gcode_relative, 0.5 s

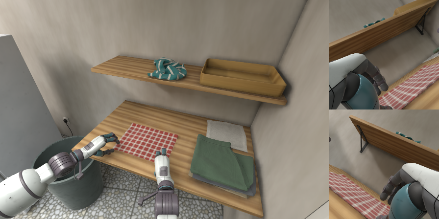R 719 -221 829, 69 26 -68, 64 23 74, 34, tips 21 31 153, 30 85 155, 5 85 154. L 721 61 831, 69 -27 -67, -62 25 -74, 34, tips 21 -31 153, 30 -85 154, 6 -85 154. Base. Camera 246 -393 1504, 78 26 -57, 33 -94 2

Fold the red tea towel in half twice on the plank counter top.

T1 G91 G1 X-11.2 Y0.2 Z19.0 A-1.2 B2.9 C-0.1 S34.6
T2 G91 G1 X-11.7 Y-0.8 Z19.0 A1.0 B2.7 C0.1 S34.6
